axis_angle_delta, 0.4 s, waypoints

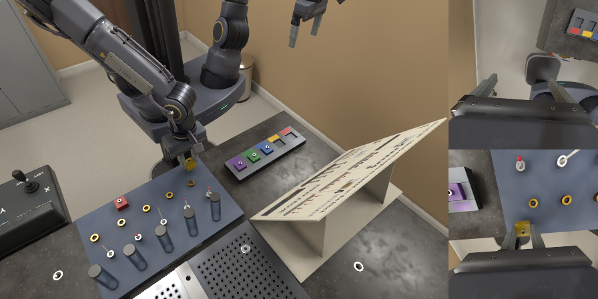R 344 -229 56, 0 0 -100, -12 -99 0, 29. L 311 301 239, 0 0 -100, 0 -100 0, 110. Base. Camera 762 -464 664, -48 43 -77, 67 74 0

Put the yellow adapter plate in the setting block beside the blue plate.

right position: 5.7 13.3 3.1; rotation: 0.29 0.96 0.01 0.1; gripper: 0.0
left position: 0.0 0.0 0.0; rotation: -0.14 -0.99 0.06 0.1
base: 0.0 0.0 0.0
